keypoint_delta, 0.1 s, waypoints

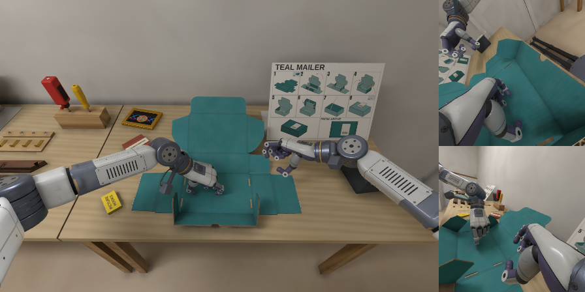R 161 539 406, -58 81 -10, -63 -37 69, 24, tips 16 20 106, 16 74 107, 6 43 74, -10 40 66, -22 39 60. L -46 641 363, -1 100 0, -100 -1 2, 40, tips 15 -9 116, 15 -84 116, 6 -43 74, -10 -40 66, -21 -39 59. Base. Head 0 48. Camera 652, 0 74 67, 100 0 0

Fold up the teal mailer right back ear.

R481489490565529557539525536t500500500i500500500m500500500r500500500l500501499 L500517500504499500495499500t500500500i499501500m500500500r500500499l499500500 B500500500 E502500
